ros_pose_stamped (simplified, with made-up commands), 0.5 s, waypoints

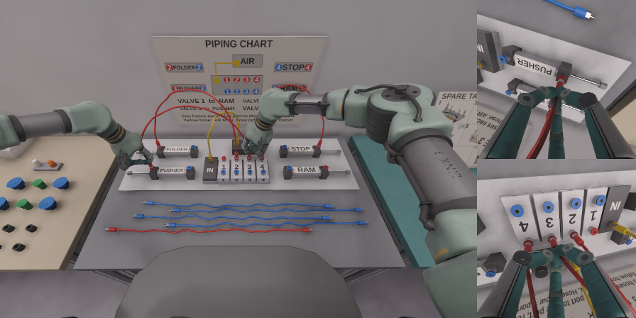R 612 -44 112, 14 22 -97, 55 79 26, 0, tips 0 -3 142, 7 1 147, -6 2 148. L 563 329 114, 19 -19 -96, -68 68 -27, 2, tips 0 7 147, 6 -4 147, -10 -6 149. Base. Head 0 50. Camera 103 1 672, 64 0 -77, 0 -100 0
right_pose: {position: {x: 0.6124, y: -0.0443, z: 0.1117}, orientation: {x: 0.296, y: 0.946, z: 0.127, w: 0.037}}
right_gripper: {position: 0.0000}
right_thumb: {thumb_x: 0.0000, thumb_y: -0.0033, thumb_z: 0.1416}
right_index: {index_x: 0.0069, index_y: 0.0015, index_z: 0.1473}
right_middle: {middle_x: -0.0062, middle_y: 0.0017, middle_z: 0.1477}
left_pose: {position: {x: 0.5634, y: 0.3294, z: 0.1137}, orientation: {x: -0.380, y: 0.915, z: -0.127, w: 0.051}}
left_gripper: {position: 0.0017}
left_thumb: {thumb_x: 0.0000, thumb_y: 0.0072, thumb_z: 0.1475}
left_index: {index_x: 0.0062, index_y: -0.0042, index_z: 0.1472}
left_middle: {middle_x: -0.0103, middle_y: -0.0059, middle_z: 0.1488}
base: {forward: 0.0000, left: 0.0000, turn_left: 0.000}
head: {pan: 0.000, tilt: 0.874}

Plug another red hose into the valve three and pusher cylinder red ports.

right_pose: {position: {x: 0.6118, y: -0.0448, z: 0.1099}, orientation: {x: 0.295, y: 0.947, z: 0.125, w: 0.038}}
right_gripper: {position: 0.0397}
right_thumb: {thumb_x: 0.0000, thumb_y: 0.0144, thumb_z: 0.1290}
right_index: {index_x: -0.0291, index_y: -0.0174, index_z: 0.1124}
right_middle: {middle_x: 0.0308, middle_y: -0.0182, middle_z: 0.1117}
left_pose: {position: {x: 0.5604, y: 0.3293, z: 0.0961}, orientation: {x: -0.383, y: 0.914, z: -0.126, w: 0.051}}
left_gripper: {position: 0.0000}
left_thumb: {thumb_x: 0.0000, thumb_y: -0.0035, thumb_z: 0.1419}
left_index: {index_x: -0.0053, index_y: 0.0032, index_z: 0.1397}
left_middle: {middle_x: 0.0072, middle_y: 0.0038, middle_z: 0.1392}
